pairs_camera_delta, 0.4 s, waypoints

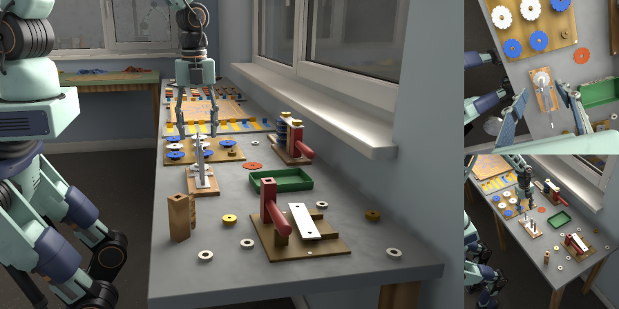R -90 -64 1006, 2 95 33, 99 -7 15, 68. Base. Camera 384, -1 -95 -33

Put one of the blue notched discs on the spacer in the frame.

position x=+2 y=-34 z=+68 rotation rx=+0.0 ry=-0.1 rz=+0.3 | base forward=+0 left=+0 turn_left=+0.0
